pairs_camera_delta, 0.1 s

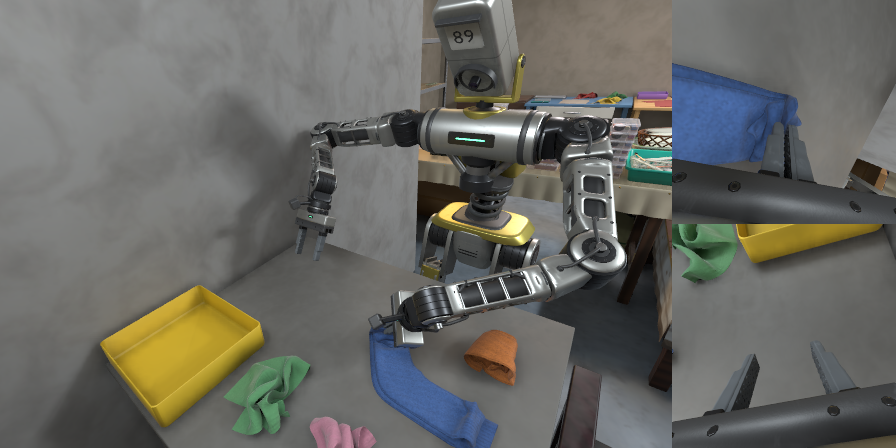R -83 85 952, -24 97 6, -78 -23 59, 60. L 127 249 778, -24 48 85, 1 -87 49, 3. Base. Camera 637, -8 -89 -45

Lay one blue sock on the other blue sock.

R: position x=+0 y=+0 z=+0 | L: position x=+0 y=+14 z=-10 rotation rx=+5.5 ry=-0.3 rz=-0.6 grip=+1 | base forward=+0 left=+0 turn_left=+0.0
